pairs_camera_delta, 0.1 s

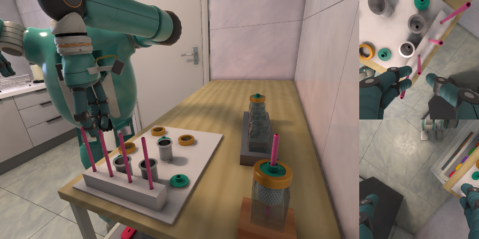R -502 -111 467, 8 92 38, 96 -17 20, 126, tips 0 -75 146, 12 74 147, -12 74 147. L -180 13 414, 8 92 38, 7 37 -93, 21, tips 0 19 146, 12 -19 146, -12 -19 147. Base. Camera 337, -8 -92 -38

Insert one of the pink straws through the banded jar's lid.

R: position x=+0 y=+0 z=+0 | L: position x=+2 y=+18 z=+7 grip=-8 thumb thumb_x=+0 thumb_y=-5 thumb_z=+0 index index_x=+0 index_y=+4 index_z=+0 middle middle_x=+0 middle_y=+5 middle_z=+0
